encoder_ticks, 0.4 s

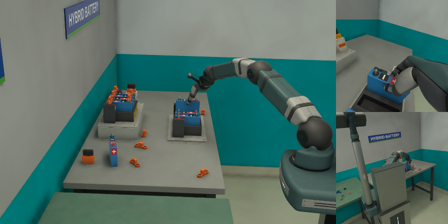R joints 56 60 50 27 41, 541 -650 131, 45 4 -89, 5 -100 -3, 10, tips 16 29 124, 15 63 125, 7 44 63. Torso joints 582. Base. Camera 389 1313 798, 12 -93 -35, -99 -14 3
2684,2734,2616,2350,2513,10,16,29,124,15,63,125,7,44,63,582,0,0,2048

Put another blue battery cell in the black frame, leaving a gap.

2680,2746,2644,2311,2516,0,20,62,111,22,31,109,6,45,63,582,0,0,2048
